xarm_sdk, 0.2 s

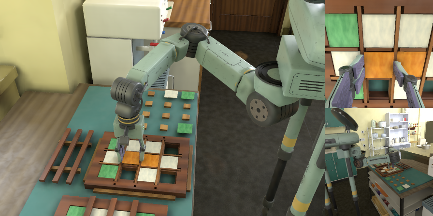R 634 95 812, 0 0 -100, -100 -7 0, 54. Base. Camera 401 808 1557, 15 -79 -60, -98 -18 0
arm.set_servo_cartesian([633.9, 94.9, 811.5, -179.8, 0.0, -86.0])
arm.set_gripper_position(380)
base.move(0.0, 0.0, 0.0)

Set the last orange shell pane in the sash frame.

arm.set_servo_cartesian([633.9, 94.8, 811.3, -179.8, 0.0, -86.0])
arm.set_gripper_position(486)
base.move(0.1, -0.1, 0.0)
